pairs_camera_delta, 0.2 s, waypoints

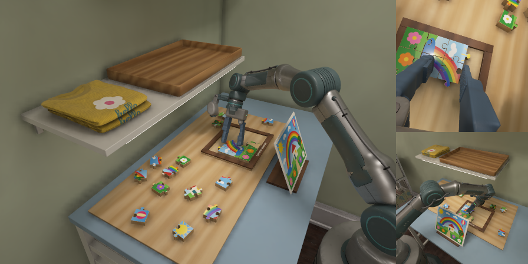R 118 35 1144, -25 96 13, -85 -28 45, 57. Base. Camera 694, -1 -84 -54

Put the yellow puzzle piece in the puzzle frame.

position x=-1 y=-2 z=+0 rotation rx=+0.1 ry=+0.0 rz=+0.0 | base forward=+0 left=+0 turn_left=+0.0
